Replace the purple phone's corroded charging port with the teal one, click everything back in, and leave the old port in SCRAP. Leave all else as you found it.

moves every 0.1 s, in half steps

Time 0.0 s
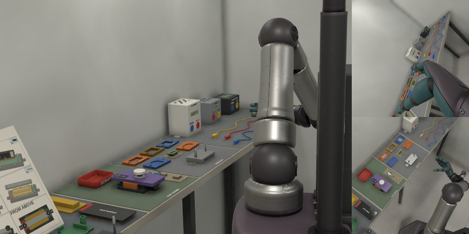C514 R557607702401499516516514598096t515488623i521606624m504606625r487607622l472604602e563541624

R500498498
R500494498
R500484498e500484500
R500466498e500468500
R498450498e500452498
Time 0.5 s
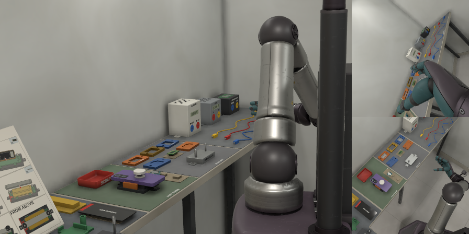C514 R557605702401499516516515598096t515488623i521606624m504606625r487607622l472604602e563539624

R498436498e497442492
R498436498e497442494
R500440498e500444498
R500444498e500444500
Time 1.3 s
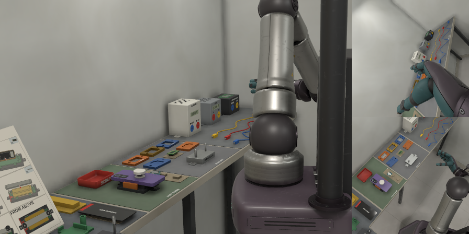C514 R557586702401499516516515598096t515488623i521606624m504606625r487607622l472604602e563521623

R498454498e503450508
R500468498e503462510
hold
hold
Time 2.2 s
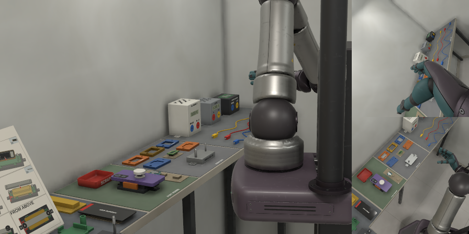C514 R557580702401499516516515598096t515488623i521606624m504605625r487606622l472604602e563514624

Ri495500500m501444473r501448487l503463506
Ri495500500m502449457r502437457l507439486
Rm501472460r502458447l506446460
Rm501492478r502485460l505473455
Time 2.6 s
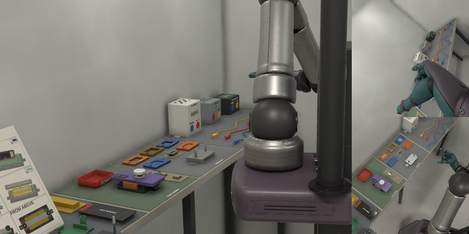C514 R557580702401499516516515598072t515488623i515605624m506545582r489540576l479539579e563514624

Rm501498493r501499486l501496473
Rm500499495r500500498l500500491
Rr500500498
Rl500500498
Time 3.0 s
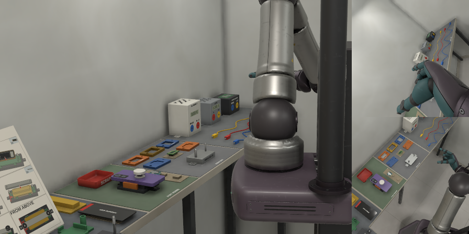C514 R557580702401499516516515598072t515488623i515605624m506543575r490540568l479538563e563514624

hold
Rr500500498l500500498
Rl500500498
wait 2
Re510498495
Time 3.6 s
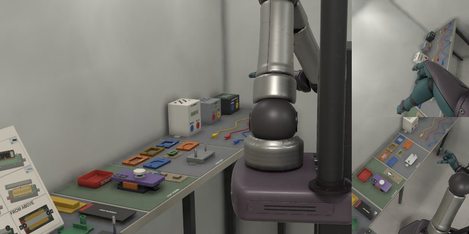C514 R557580702401499516516515598072t515488623i515605624m506543575r490540566l478539560e563514624

Re519496490
Re527494485
R496500496504498498500t500509502i500485502
R487502495509492489500t500512502i500483502
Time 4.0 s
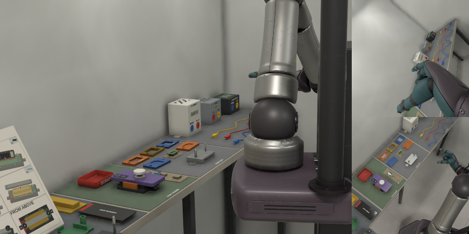C514 R557580702401499515515513598063t515492624i515597625m506543575r490540566l478539560e566513622

R477506492518486480500t500512501i500485501
R465510488527478469500t500510500i500490500
R454512485534472460500t500509500i500496500
R446514482541466453500t500509500i500496500
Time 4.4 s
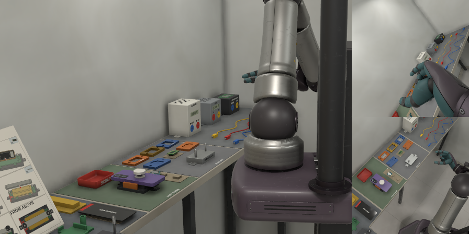C514 R552582700401512506506500600045t515504625i515585626m506543575r490540566l478539560e565514623

R439516478545464449500t500508500i500491500m500500499l501500499
R435516477549462447500t500499500i500499500l501500500
R435518477549462447500t500503500i500496500
R435518475548460445500t500500499i500503500
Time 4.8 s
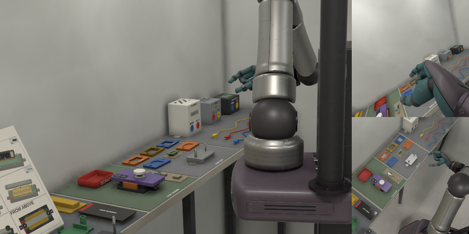C514 R542586696409541493482476595038t515509625i515581626m506543574r490540566l479539560e561512623

R433518475548460445500
R433516475548460445500
R433518473549460447500
R431518471549460447500
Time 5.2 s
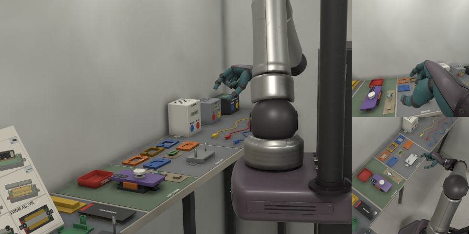C514 R532590692428569489452462579037t515510624i515582626m506543574r490540566l479539560e556509618

R430520469549460449500
R428524469551460450500
R426528468553458454500
R424532466556456458500
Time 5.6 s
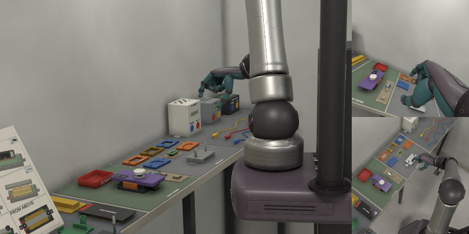C514 R520596687455589500422461550038t515510624i515582626m506543574r490540566l479539560e550506611

R424536462557454464500
R422538462559450472500
R421544460560448478500
R421548460559446484500
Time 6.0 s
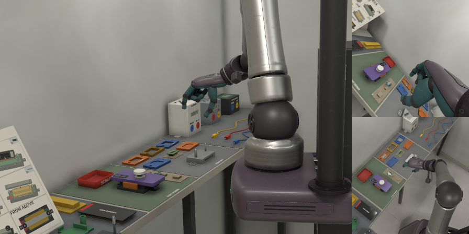C514 R508602682467592520407464513038t515510624i515582626m506543574r490540566l479539560e547504607

R421550460559444490500
R424552462558442494500e493516533
R430548465550446499500
R451536475536460500500
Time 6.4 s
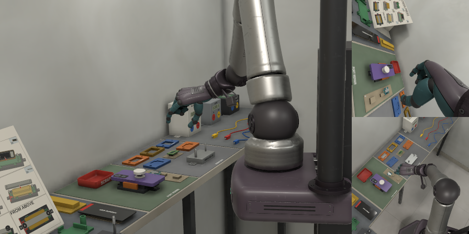C514 R496610677463586536408469477038t515510624i515582626m506543574r490540566l479539560e545506611

R470520485522474502500
R483516490512484501500e504508518
R489524487506488499500e541512528
R491526487504490500500e588518535
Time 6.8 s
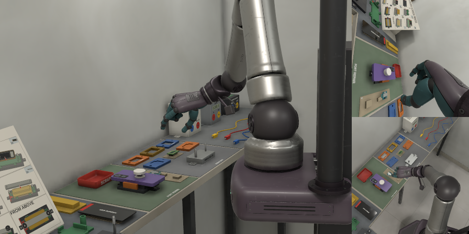C514 R492613675458582539411472463038t515510624i515582626m506543574r490540566l479539560e546508615

R489508493508490501500e626522533
R490496497510490503500e625526525
R490492497512490503500e603526519
R487496495510490503500e581528520
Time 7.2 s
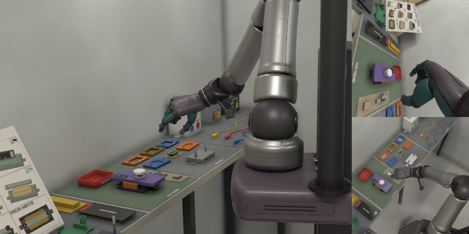C514 R490615674455580540414474457038t515510624i515582626m506543574r490540566l479539560e565512620

R487500495510490503500e567530521
R487504495508490503500e557530522
R489506495508492501500e550530521
R483512490512486501500e560544532
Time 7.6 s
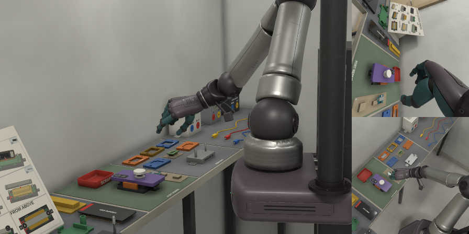C514 R488616674452577542417475451038t515510624i515582626m506543574r490540566l479539560e575517624

R464526482524470501500e587584559
R445540476539456504500e593622583
R435546475547446507500e576638591
R435544475549446507500e545628582
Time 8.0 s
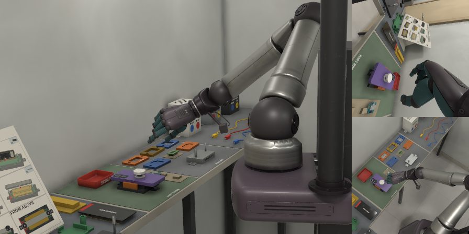C514 R480621670442569543429484431038t515510624i515582626m506543574r490540566l479539560e588533635

R441540476543452506500e517606569
R454534479535462504500e503576550
R470522485520476502500e497550532
Re498526516
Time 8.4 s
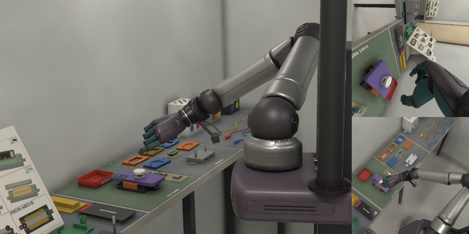C514 R471627667430558542448499414038t515510624i515582626m506543574r490540566l479539560e590547644

hold
hold
hold
R494516501t500502501i500499500
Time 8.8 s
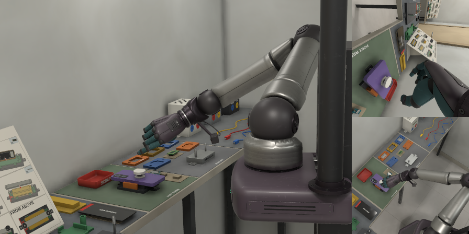C514 R471627667430558541449500414038t515510624i515582626m506543574r490540566l479539560e590549645

R488536505t500505500i500497499
R483560510t500501500i500500499
R477572510t500501500i500501500
R477574512t500499500i500501500
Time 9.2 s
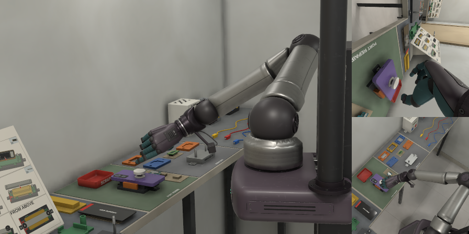C514 R468636669430558541449500414035t515513624i515582625m506543574r490540566l479539560e588555650

R479568508
R485554508502500500500e492562523
R488540503e494554517
R492524503
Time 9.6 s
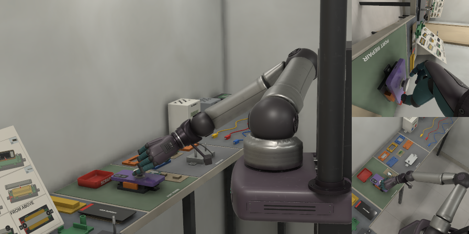C514 R466645670430558541449500414035t515513624i515581625m506543574r490540566l479539560e586566654

hold
hold
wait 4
R502498496
hold
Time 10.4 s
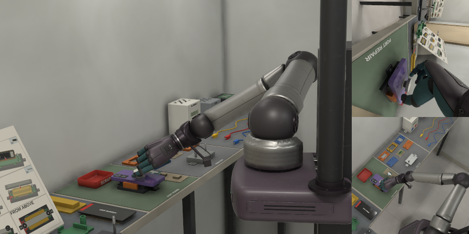C514 R465646670430558542449500414035t515513624i515581625m506543574r490540566l479539560e586568655

hold
hold
R500498498t500505500i500495500
hold
R500498500t500505500i500495500
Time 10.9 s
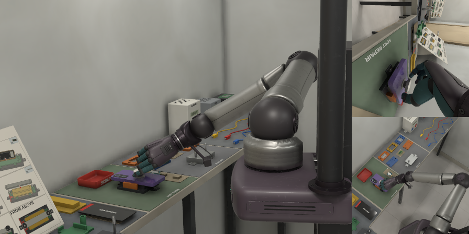C514 R465646670430558542449500414029t515516624i515577625m506543574r490540566l479539560e586568654

Rt500504500i500496500
Rt500504500i500496500
Ri500496500
R500498498t500504500i500496500
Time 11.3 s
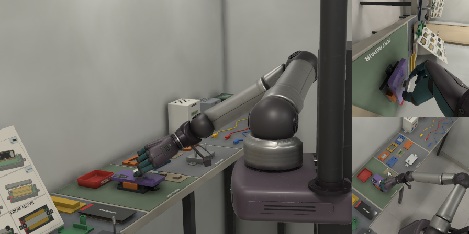C514 R465646670430558542449500414023t515520624i515573625m506543574r490540566l479539560e586568655

Rt500504500i500496500
Ri500496500
Rt499500500i499500500
Rt500512497i501488497m500500499r500501499l500500499
Rt502525493i503476493m501500497r500500497l500500497
Rt503533488i505469488
Rm500500497r500500497l501500497
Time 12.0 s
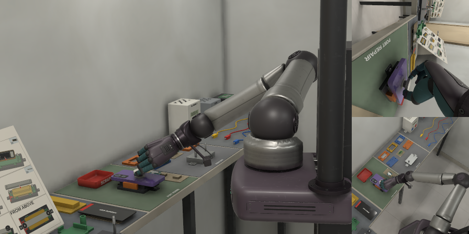C514 R465646670430558542449500414017t516524624i518569625m507543571r490540563l479539557e586568654

Rt502533488i502469488m500500497r500500497l501501497
Rt502533488m500500497
Ri494474489m500500497r500500497l500500498
Rm500500497r500500497l500500498
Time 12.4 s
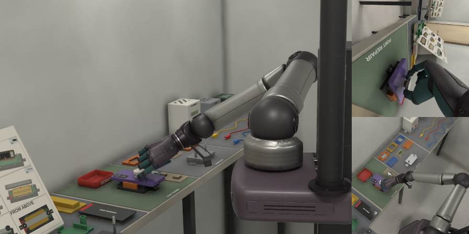C514 R465646671430558542449500414013t514526624i525565625m506543568r490540560l479540554e587568654

Re504504500
R500494496t504531488m500500497r500501498l500501498
R500492496
R498488496e508502497
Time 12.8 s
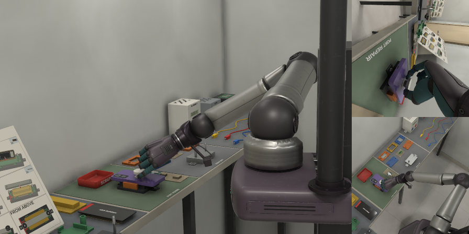C514 R465646671430558542449501414013t515526624i525565625m506543564r491541558l479540552e587569654

R498486496m500501499r499501499l500501499e510504497
R498482496e510506497
R500486496e510502497
R500488498t506522493i494481493m500501499r500501499l500501499e510504497
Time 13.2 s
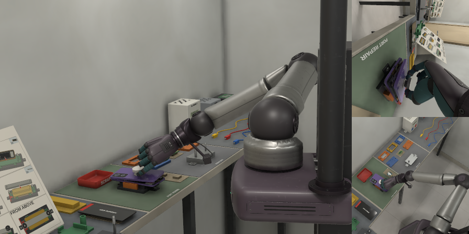C514 R465644670430558542449501414012t511527623i525565625m506544563r490541557l478541551e588569654

R500486498t505514497i493489497m500501498e508500497
R502488498t505511498i494491497m500501499r500501499
Ri498489497r500501499
Rt502514497
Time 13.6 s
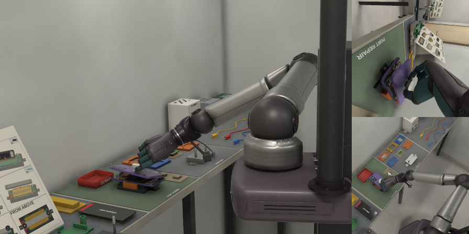C514 R465642670430558542449500414016t514525624i517566625m506545562r490542556l478542551e589569654

hold
hold
R500500498506496495500t500512497i501492498e494492501
R502504498511492489500t500510498i501494499e486478501
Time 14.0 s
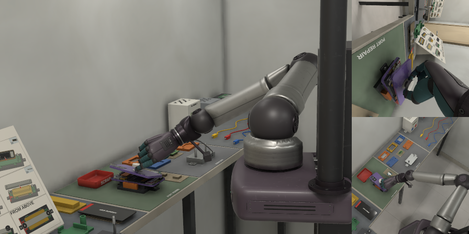C514 R465642670430558542450501414016t515525624i516566624m506545562r490543555l478542550e589569654

R502508498516490482500t500508498i501495499
R504510498520488478500t499507498
R502512498520488478500t499506499i500496499
R502512498516488482500t501506499m500500501r500500501l500500501
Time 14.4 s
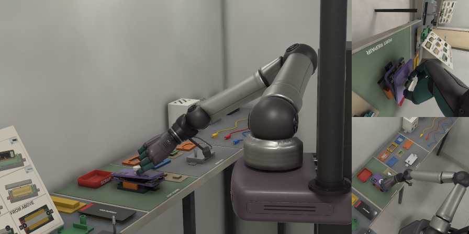C514 R466644670433561543455513412016t514525624i516567625m506545562r490543555l478542550e583561654

R502512498511492489500i500497499
R502512498t501507499i500495500l501499501
Rm500499501r500500501
hold
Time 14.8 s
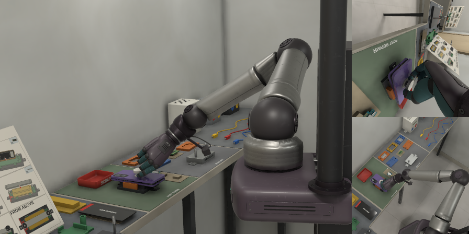C514 R466646670435562544460521411016t515525624i516567625m506545563r490543556l478542551e580559654

R500502498i501494498
Ri500495499m500500501l500500501
R500500498
hold
